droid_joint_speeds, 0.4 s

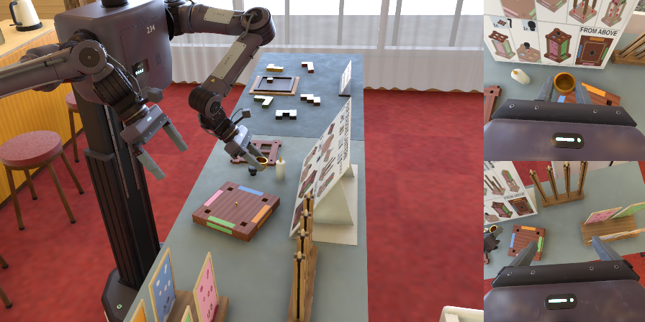R joints 13 95 5 141 -72 -4 -48, 420 -276 1153, 52 13 -85, 20 -98 -2, 110. L joints 90 7 -124 110 -84 -49 42, 456 79 946, 67 18 -72, 28 -96 3, 39. Torso joints 825. Base. Camera 1028 -928 1694, -45 71 -54, 86 50 -6

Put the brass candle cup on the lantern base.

[-0.06, 0.08, 0.05, 0.01, 0.06, 0.03, 0.03, 0.00, -0.22, -0.95, -0.51, -0.44, -0.04, -0.23, 0.37, 0.73, -0.004, 0.000, 0.000, 0.000]
